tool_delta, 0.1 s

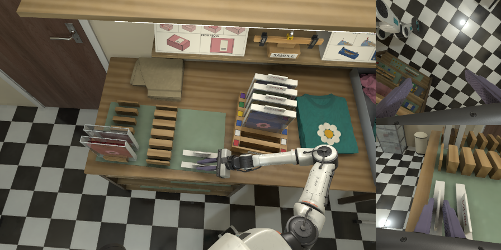R 55 1215 292, -76 64 9, 12 0 99, 22. L -399 922 -269, 0 100 10, -79 6 -61, 128. Base. Camera 1253, 0 92 39, 100 1 0

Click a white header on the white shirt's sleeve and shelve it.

R499500499500500500478 B500500500
